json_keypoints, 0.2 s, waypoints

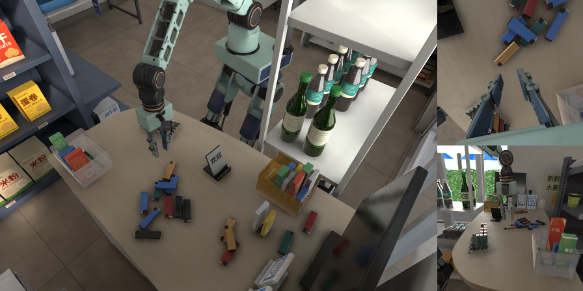R 602 179 96, 8 3 -100, 99 7 8, 34. Base. Camera 874 769 866, -43 -47 -77, -74 67 0
{"arm": {"points": [592.3, 175.2, 215.1, 575.0, 177.3, 93.4, 628.2, 181.3, 97.6]}, "base": [0.0, 0.0, 0.000]}

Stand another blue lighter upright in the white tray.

{"arm": {"points": [663.8, 235.6, 186.4, 644.1, 220.0, 66.0, 685.9, 253.4, 66.7]}, "base": [0.2, 0.5, 0.000]}
